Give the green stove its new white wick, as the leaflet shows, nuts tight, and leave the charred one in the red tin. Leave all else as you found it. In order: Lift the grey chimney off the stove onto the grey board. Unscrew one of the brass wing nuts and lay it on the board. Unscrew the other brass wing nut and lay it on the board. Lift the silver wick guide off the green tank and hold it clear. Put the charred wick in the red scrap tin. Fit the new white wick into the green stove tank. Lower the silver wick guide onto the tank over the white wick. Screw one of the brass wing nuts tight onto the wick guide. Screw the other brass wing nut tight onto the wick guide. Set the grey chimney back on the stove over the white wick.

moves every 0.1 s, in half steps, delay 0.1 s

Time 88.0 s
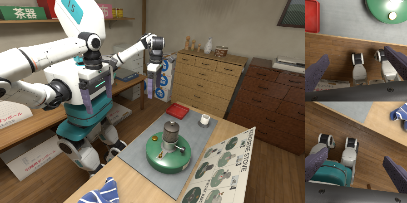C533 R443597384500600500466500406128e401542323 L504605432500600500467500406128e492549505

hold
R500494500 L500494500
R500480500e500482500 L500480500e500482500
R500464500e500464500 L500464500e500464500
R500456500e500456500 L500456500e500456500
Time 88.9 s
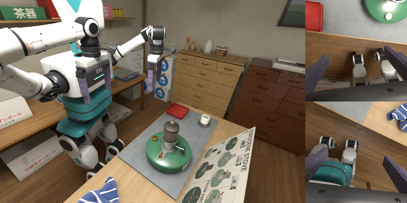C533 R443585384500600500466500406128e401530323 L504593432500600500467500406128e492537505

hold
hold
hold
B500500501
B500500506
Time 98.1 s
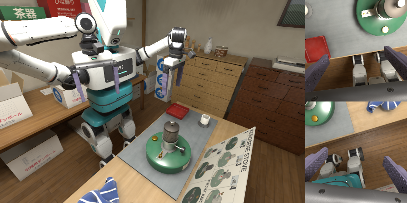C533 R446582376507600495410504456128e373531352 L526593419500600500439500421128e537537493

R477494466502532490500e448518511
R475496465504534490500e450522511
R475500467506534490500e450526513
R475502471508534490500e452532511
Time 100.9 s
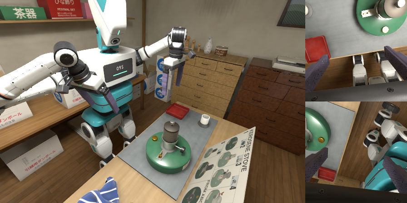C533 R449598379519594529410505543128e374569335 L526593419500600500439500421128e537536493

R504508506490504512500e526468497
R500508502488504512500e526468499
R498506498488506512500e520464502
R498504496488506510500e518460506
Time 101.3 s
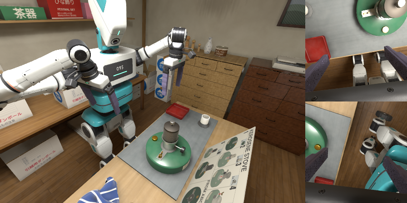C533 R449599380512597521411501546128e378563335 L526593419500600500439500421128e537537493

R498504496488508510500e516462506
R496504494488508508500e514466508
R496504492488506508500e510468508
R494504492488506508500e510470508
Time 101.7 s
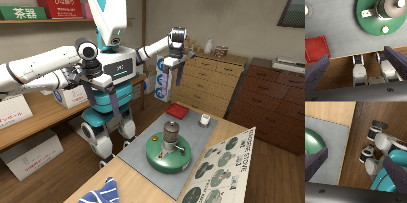C533 R449600378505599510414499551128e382553336 L526593419500600500439500421128e537537493

R496502492490508506500e506474508
R496500492492508504500e504478508
R496500492492506504500e502482506
R496500494494504504500e502486506
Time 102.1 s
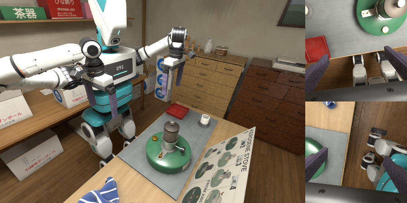C533 R448600376502600503417500556128e383548338 L526593419500600500439500421128e537536493

R496500496496502502500
R498500496496502502500
hold
hold
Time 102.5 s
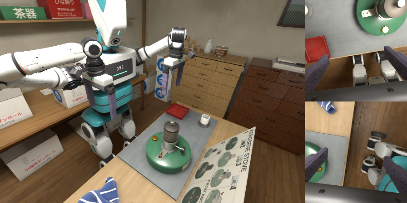C533 R447600376500600500418500557128e383547339 L526593419500600500439500421128e537537493

R500504500500500500460 L500502496500498500460
R498518500500500500460 L498508478500492500460
R498536500500500500460 L499514454500484500460
R500556498e496516494 L500524426500474500460
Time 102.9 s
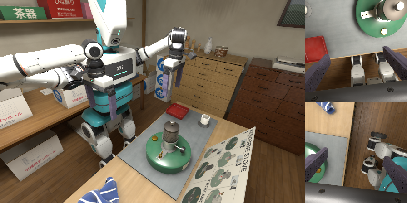C533 R447603376500600500418500557128e383548338 L526594416500600500443500418111e537537491

R500570498500500500460e496520492 L500532408500468500460
R500560500500500500460e498518492 L498534400500464500460
R500544500500500500460 L496536398498462500500
R500522500500500498471 L498538400498464498500
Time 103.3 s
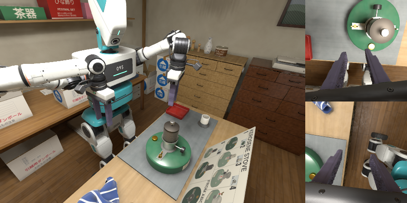C533 R447617375499600500418500557044e384552336 L526602393499600501468500405042e530540468

L498540406498466498500
L498536426498472498500
L501532450498476500500
L502518476498472500500
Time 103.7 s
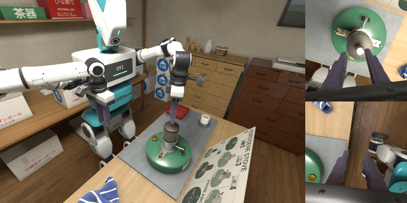C533 R447618375500600500418500557034e383553336 L525609378500600501487501401042e522546454

L502506492498470498500
L500500498498480498500
hold
hold
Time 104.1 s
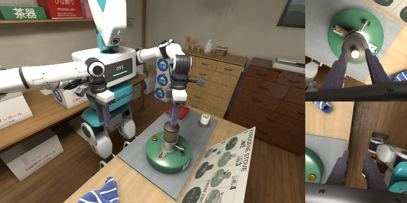C533 R447618376500600500418500557034e383553336 L525610376500600500505500400042e520548451

L502510504500500500500
L502520506
L502524504
L500518500
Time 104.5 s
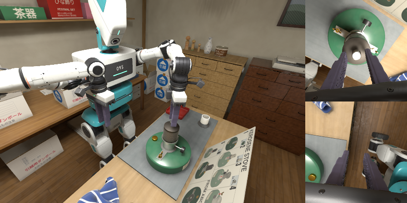C533 R447618376500600500418500557034e383553336 L526614377500600500505500400042e522549452

hold
L500502500
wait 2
L498500500500500500460
L498500500500500500460
L500500500500500500460
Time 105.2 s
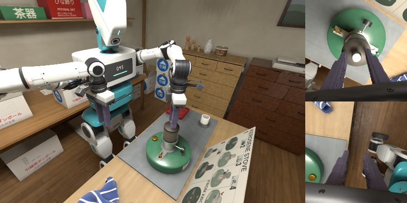C533 R447618376500600500418500557034e383553336 L526615377500600500505500400042e522549452

L500500500500500500462
hold
hold
L500490500
L500472500
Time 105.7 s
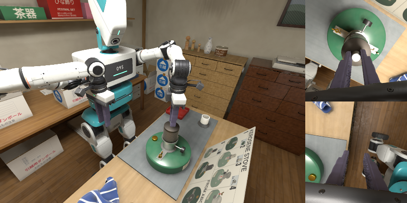C533 R447618376500600500418500557034e383553336 L526615377500600500505500400021e522549452

R510504498 L506458516
R530510493 L517454546
R552518489 L530474577e544464575
R574524486 L536506593e554476591
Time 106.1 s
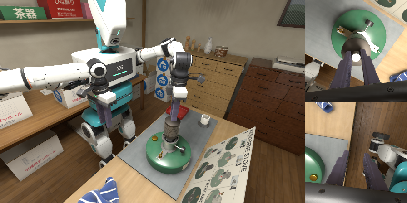C533 R450619375500600500418500557034e386552336 L527608381501600500505500400021e524545456

R586530480500500500500 L534532595e556496593
R590532478 L532546593e550508589
R590532478 L530558587e542514581
R590532478 L528566581e534520573
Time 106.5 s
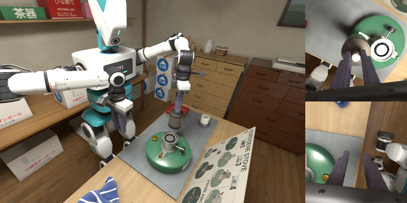C533 R468625371499600500418499557034e402551335 L535613401501600499505499400021e536543477

R590534478 L526574573e531528563
R590534478 L523584562e527534553
R590534478 L517588548e519534534
R590536478 L509584530
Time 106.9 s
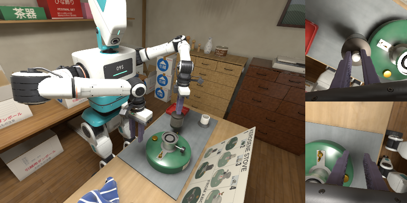C533 R490633365499600500418499557034e424554339 L541632419500600500505500400021e544551493

R588538480 L504568514
R586540480 L502548504
R572538484 L500528500
R550534489 L500510500
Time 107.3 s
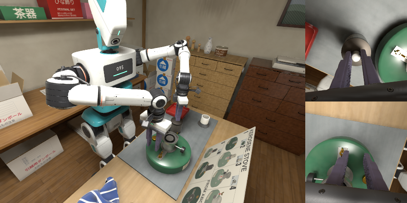C533 R509642361499600500418499557034e439561344 L542646422500600500505500400021e546556493

R528522493
R512510494
hold
hold
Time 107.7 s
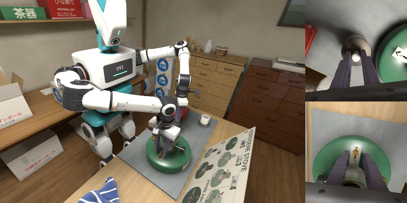C533 R514646360500600500418500557034e442563345 L542646422500600500505500400021e546556493

hold
R494506504 L498502500500500500521
R492514506
R494522504
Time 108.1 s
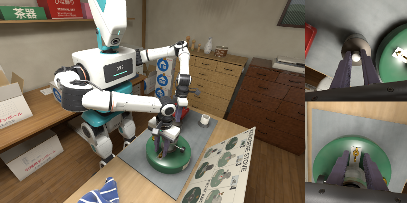C533 R513647360500600500418500557034e441564345 L542646422500600500505500400021e546556493

R500526504e506506502 L500502500
R512518520
R517504538
R491498546
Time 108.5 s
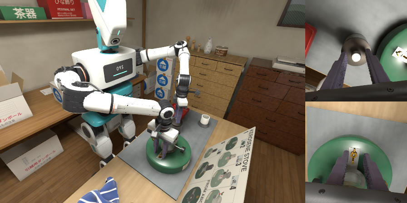C533 R514651362500600500418500557034e443565346 L542647422500600500505500400042e546556493

R459500537
R450500505
R457498473 L498496500
R467498455 L500478500
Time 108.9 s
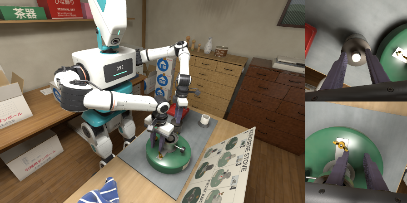C533 R507651368501600500418501557034e438563343 L542647422500600500505500400042e546556493

R475500449 L504458502
R507500452 L520446522
R541500461 L539446545
R550500493 L557456561e499486566
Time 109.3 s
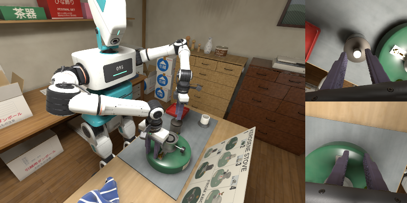C533 R506651358500600500418500557033e436565342 L545637425501600500505500400042e545552500

R543498527 L565468569e497492568
R533498547 L566476573
R527500551e530494523 L566482575
R493500548e506488506 L566488575
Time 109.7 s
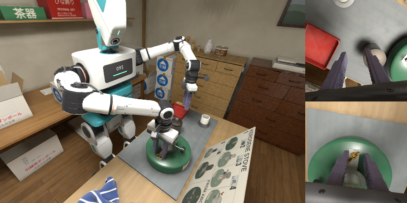C533 R513651362500600500418500557034e443565345 L557631438500600500505500400042e545552512

R459500537e478484488 L565492571
R450500507e462488477 L549502555
R457500473e459494475 L533508539
R467500455 L518508518
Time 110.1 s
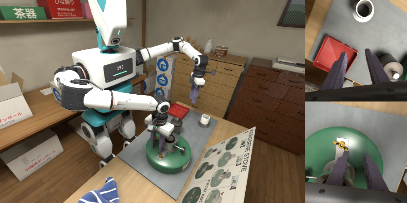C533 R507651368501600500418501557034e438562343 L571630454500600499505499400042e544555524

R473500449
R507500452 L500500500
R541500461
R550500493
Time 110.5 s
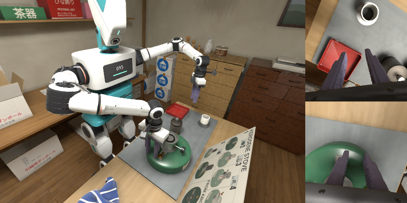C533 R506651358500600500418500557033e436564342 L572630455500600500505500400042e544555524

R543500525
R535498547
R525498553
R493500550
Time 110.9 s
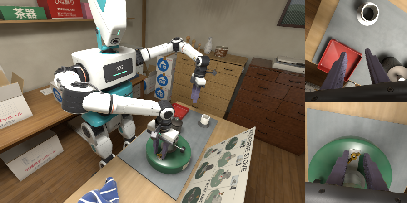C533 R514651363500600500418500557034e444565347 L572630455500600500505500400042e544555524

R459500539
R450500507e464484479
R457500473
R467500453
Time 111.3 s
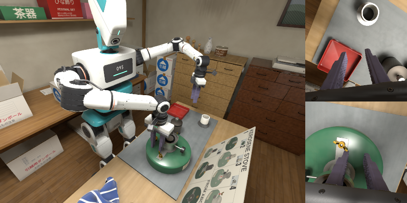C533 R508651369500600499418501557034e440562344 L572630455500600500505500400042e544555524

R475500449
R507500452
R541500461
R550500493
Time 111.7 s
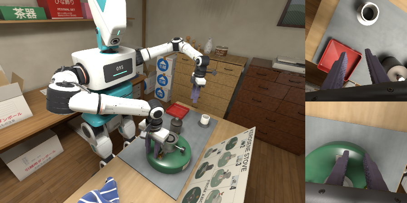C533 R506651358500600500418500557033e436564342 L572630455500600500505500400042e544555524

R543500525
R533498547
R525498553
R493500550
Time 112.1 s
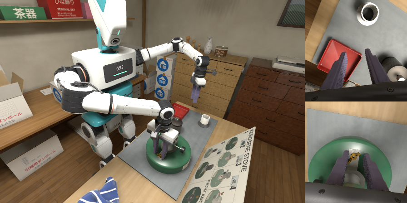C533 R514650363500600500418500557034e444565347 L572630455500600500505500400042e544555524

R459500539
R450500507e464484479
R459500473
R467500455
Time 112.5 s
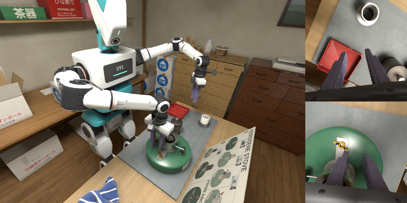C533 R508650368501600499418501557034e440562344 L572630455500600500505500400042e544555524

R473500449
R507500452
R541500461
R550500493
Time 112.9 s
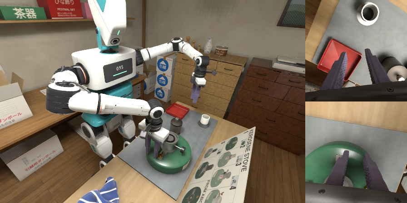C533 R506650358500600500418500557033e436564342 L572630455500600500505500400042e544555524

R541500527
R529500549
R521500546
R508506510500494500500
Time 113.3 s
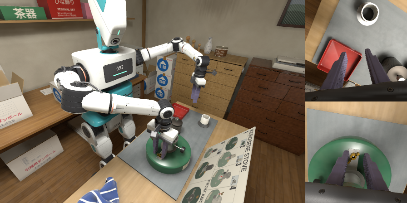C533 R514650363500600500418500557034e444564346 L572630455500600500505500400042e544555524

R499510470500490500500
R495508468
hold
R500500500
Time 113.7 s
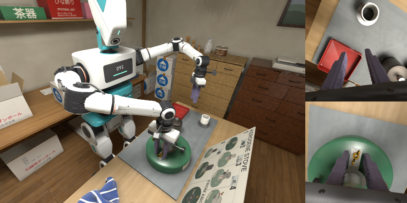C533 R514652360500600500416500554034e443566345 L572630455500600500505500400042e544555524

R500500500500498500500
hold
hold
R500500500500500500466
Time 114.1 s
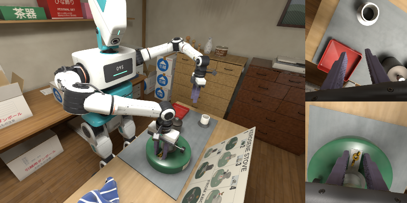C533 R514652359500600500415500553034e442566345 L572630455500600500505500400042e544555524

hold
hold
hold
hold
hold
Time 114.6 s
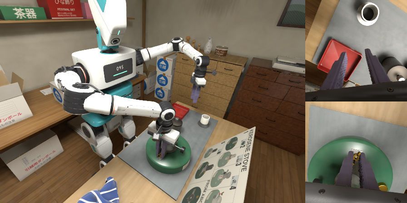C533 R514652359500600500415500553013e442566345 L572630455500600500505500400042e544555524

hold
R500496500
R500494500500494500500
R500494502500456500500e498496500
R500494502500414500500
